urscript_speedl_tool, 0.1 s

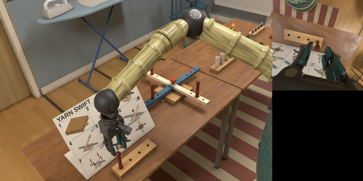R -148 790 672, 0 100 1, -76 1 -65, 40. Base. Camera 959, -5 61 79, 100 9 0

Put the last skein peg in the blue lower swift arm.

speedl(in_tool([-0.001, 0.001, 0.008, 0.00, 0.00, 0.00]), a=5)
rq_move(165)
set_base([0.000, 0.000, 0.00])
